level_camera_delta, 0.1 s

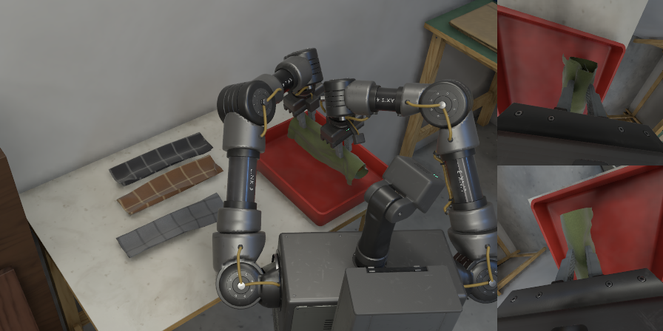R 292 1095 1217, 19 97 15, -77 25 -59, 21. L 202 1093 1335, 19 97 15, 77 -24 59, 24. Base. Camera 1212, 2 69 72, 100 -3 0

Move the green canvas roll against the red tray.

R498516498503500496497 L498515498504500495498 B500500500
